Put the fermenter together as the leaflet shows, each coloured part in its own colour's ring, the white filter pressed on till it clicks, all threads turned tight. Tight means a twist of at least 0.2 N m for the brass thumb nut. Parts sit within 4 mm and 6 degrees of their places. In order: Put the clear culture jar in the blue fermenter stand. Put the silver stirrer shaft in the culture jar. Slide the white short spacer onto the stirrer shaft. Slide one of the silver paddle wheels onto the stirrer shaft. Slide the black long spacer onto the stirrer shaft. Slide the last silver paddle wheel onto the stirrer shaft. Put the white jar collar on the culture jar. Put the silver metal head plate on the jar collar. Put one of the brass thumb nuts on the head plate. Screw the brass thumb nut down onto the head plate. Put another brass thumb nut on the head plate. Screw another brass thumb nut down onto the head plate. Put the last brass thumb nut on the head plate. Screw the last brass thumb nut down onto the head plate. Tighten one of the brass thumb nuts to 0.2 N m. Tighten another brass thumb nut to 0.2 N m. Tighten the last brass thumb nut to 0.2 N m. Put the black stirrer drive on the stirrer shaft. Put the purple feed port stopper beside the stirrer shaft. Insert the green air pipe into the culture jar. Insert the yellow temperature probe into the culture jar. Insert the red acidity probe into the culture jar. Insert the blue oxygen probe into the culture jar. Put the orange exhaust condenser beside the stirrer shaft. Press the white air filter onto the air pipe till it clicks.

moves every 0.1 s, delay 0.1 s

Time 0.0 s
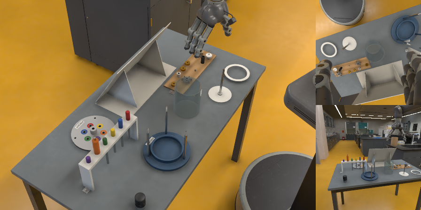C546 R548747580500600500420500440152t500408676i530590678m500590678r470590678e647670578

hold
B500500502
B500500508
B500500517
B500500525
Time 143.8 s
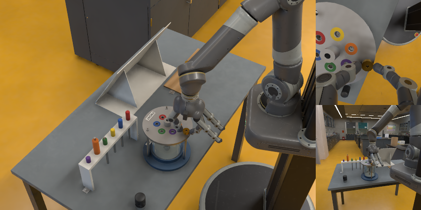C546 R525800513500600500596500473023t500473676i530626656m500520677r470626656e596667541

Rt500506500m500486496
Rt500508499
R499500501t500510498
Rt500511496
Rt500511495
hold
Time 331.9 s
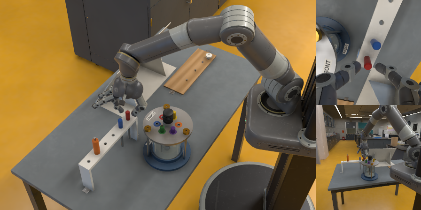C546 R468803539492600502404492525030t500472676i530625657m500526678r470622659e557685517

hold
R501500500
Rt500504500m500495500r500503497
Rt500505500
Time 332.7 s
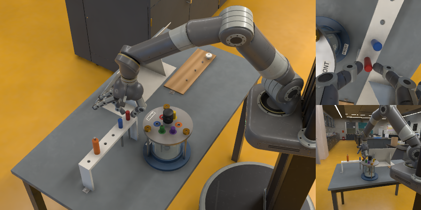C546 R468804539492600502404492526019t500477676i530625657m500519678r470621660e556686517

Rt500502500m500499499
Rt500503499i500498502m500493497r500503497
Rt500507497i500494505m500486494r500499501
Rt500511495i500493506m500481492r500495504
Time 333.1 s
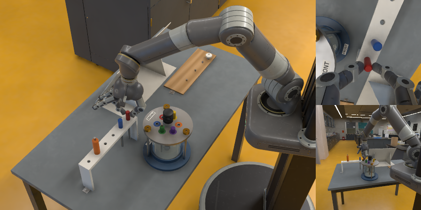C546 R468804539492600502404492526014t500479676i530624657m500517678r470621661e556686517

R500498500i500492506m500483493r500493506
R500490500t500511496i500492506m500482493r500492506
R500481500i500492506r500493505
R500471500i500492505
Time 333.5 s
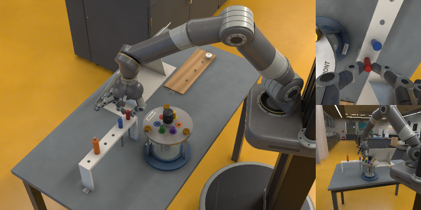C546 R468803539492600502404492526011t500480675i530615664m500515678r470613667e557685518

R500462500i500492505r500499501
R500452501i500492505m500483493e516490502
R500445501i500492505
R500442500i500492504
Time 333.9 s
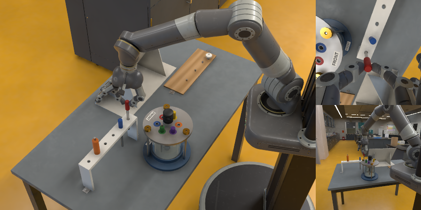C546 R468786539492600502404491526011t500480675i530605671m500515678r470607671e564681519

R501441500500499499500
R507442499500494499500i500495502
R515446498500487499500
R526463496500478499500
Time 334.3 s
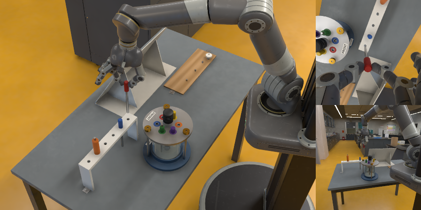C546 R469760539492600502403491522011t500480675i530597675m500515678r470608670e572676523

R535483495500470499500
R539500494501467499500
R539510494501467499500
R539516494500467499500
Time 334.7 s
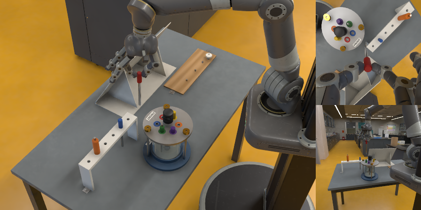C546 R483751537491600499402491481011t500480675i530596676m500515678r470608670e587669530

R538516494500468499500
R534514495500472499500
R527511496500477499500
R514507498500487499500
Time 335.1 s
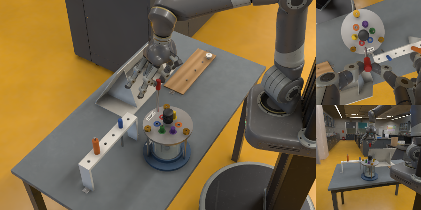C546 R500758534493600495422492438011t500480675i530596676m500515678r470608670e601666537

R504502499
hold
hold
R500505501
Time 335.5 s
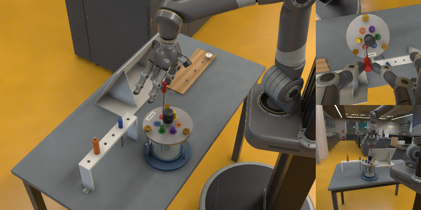C546 R503759533494600495430492429011t500480675i530596676m500515678r470608670e603666538

R499511502
R499513501
R500511500
R501511500
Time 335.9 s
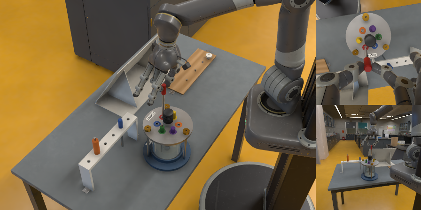C546 R503763534495600495430492429011t500480675i530596676m500515678r470608670e602666537

R500510500
R499506500
hold
hold
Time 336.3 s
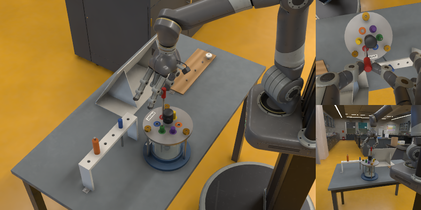C546 R503767534495600495430492429011t500480675i530596676m500515678r470608670e600666536

hold
hold
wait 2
R500517500
R500535500
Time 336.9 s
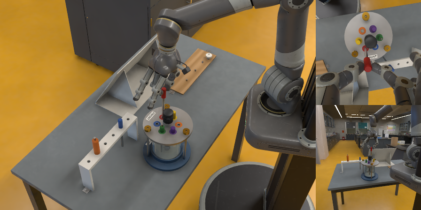C546 R503767534494600495430492429011t500480675i530596676m500515678r470608670e600666536

R500544500
R500543500
R500538500
R500532500e484504489
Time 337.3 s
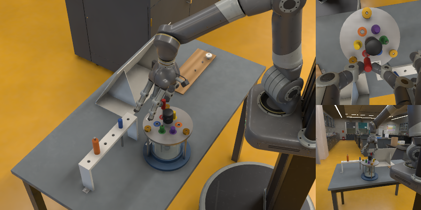C546 R503785534495600495430493429011t500480675i530596676m500515678r470608670e593668533

R500523500
R501514500
R501506501
hold
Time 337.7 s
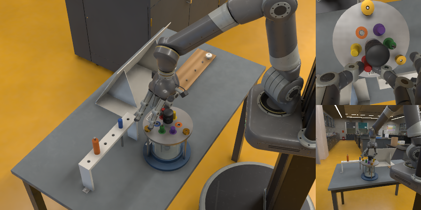C546 R503795534495600495430493429011t500480675i530596676m500515678r470608670e587669529

hold
Rt500508497m500487495
R500500500t500503499m500496498
Rt500499500m500501500
